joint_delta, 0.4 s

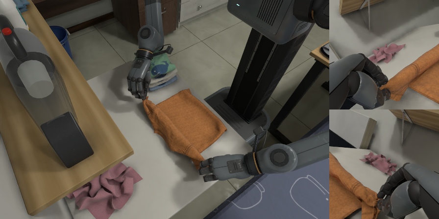R joints 46 66 -80 110 -2 -19 95, 568 -76 800, 17 37 -91, 87 37 31, 0, tips 17 42 122, 24 57 124, 6 56 124, -13 51 120. L joints 23 85 -60 101 -3 9 93, 560 287 793, 17 -37 -92, -89 33 -30, 0, tips 17 -43 121, 24 -58 124, 6 -56 124, -13 -52 121. Torso joints 581. Base. Camera 827 426 1496, -33 -47 -82, -81 58 0

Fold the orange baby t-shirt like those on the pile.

R505478482500508438494500t501510496i499493497m500497498r500500500 L504490483511491442502500t501490496i499509497m500503499r500500500 B500500500
